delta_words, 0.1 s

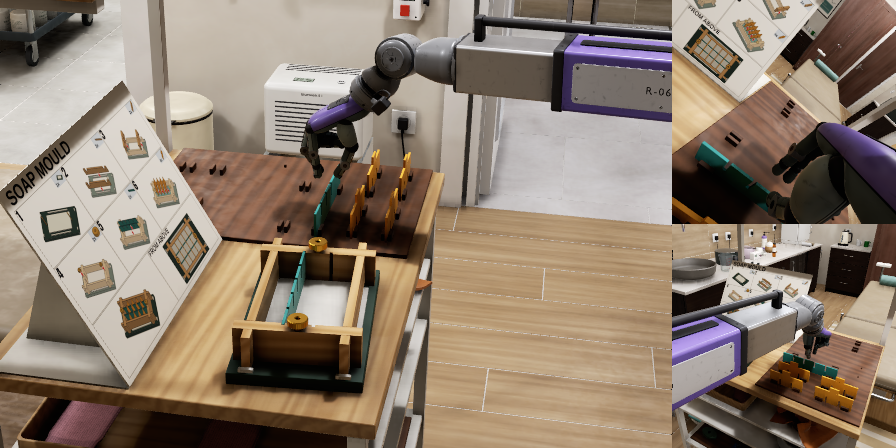R -6 764 1707, 0 100 0, -98 -1 20, 18, tips 15 31 122, 24 63 123, 6 64 123, -8 31 78, -18 32 70. Base. Camera 851, 0 45 89, 100 -1 0

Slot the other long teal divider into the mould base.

R down 14 open 1t500500500i499500500m500500500r499500500l500500501
